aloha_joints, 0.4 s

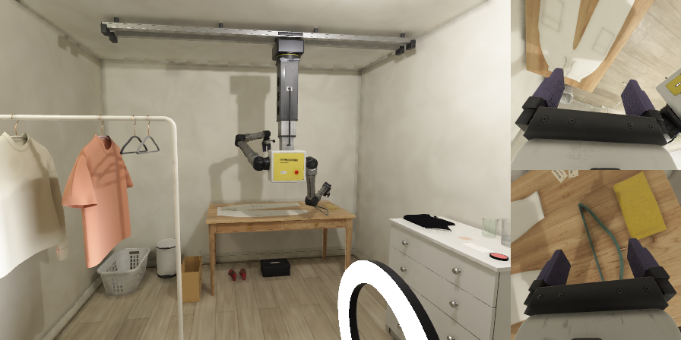R joints 9 3 46 104 25 -76 146, 456 -521 930, 73 -8 -68, -18 -98 -7, 94. L joints 126 28 -96 92 -57 97 -7, 478 94 1417, 1 -4 -100, -96 -29 0, 94. Torso joints 538. Base. Camera -2230 543 1498, 99 -12 -10, -12 -99 0
[2.200, 0.484, -1.671, 1.611, -0.999, 1.696, -0.127, 1.00, 0.156, 0.053, 0.809, 1.821, 0.442, -1.328, 2.554, 1.00, 0.538, 0.000, 0.000, 0.000]

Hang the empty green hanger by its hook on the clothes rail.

[2.201, 0.484, -1.671, 1.611, -0.999, 1.697, -0.127, 1.00, 0.084, 0.030, 0.899, 1.821, 0.355, -1.310, 2.552, 1.00, 0.538, 0.000, 0.000, 0.000]
